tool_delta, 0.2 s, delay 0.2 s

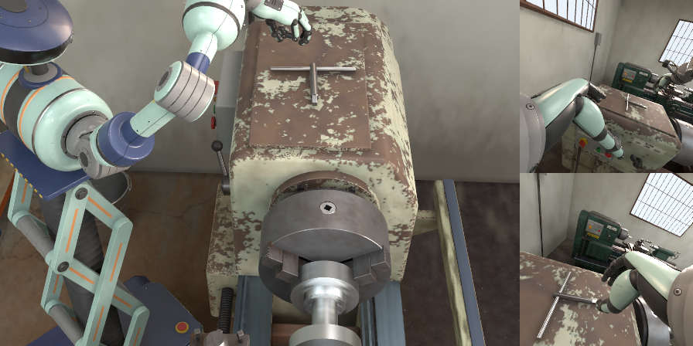R 61 925 1373, 20 96 17, 95 -15 -27, 37, tips 15 20 124, 24 73 125, 6 73 125, -10 40 66. L -296 883 1584, 47 65 -59, -84 12 -53, 96, tips 15 12 123, 21 -106 124, 4 -106 125, -13 -107 122. Camera 1101, -1 71 71, 100 1 0

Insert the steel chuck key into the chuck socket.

R537527578507481484501t500499500i499501500m500500500r500500500 L500500500500500500500
